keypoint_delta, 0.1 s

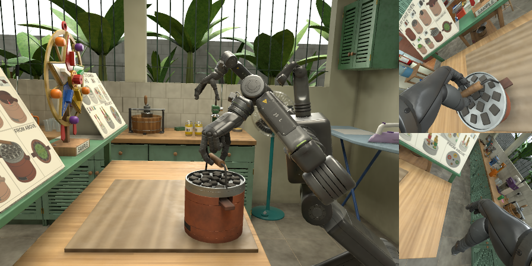R 43 88 1586, 0 100 0, -96 0 29, 96, tips 15 -12 123, 21 106 124, 4 106 125, -13 107 122, -28 104 102. L 49 219 837, 0 100 1, 95 0 31, 19, tips 14 -27 125, 23 -60 126, 5 -61 125, -10 -43 56, -22 -42 51. Base. Camera 442, 0 17 99, 100 -3 0

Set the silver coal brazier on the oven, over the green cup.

R500500500500500500500500500 L500499500511499504489499497t501503500i500491499m501493500r500501504l500501503 B500500500
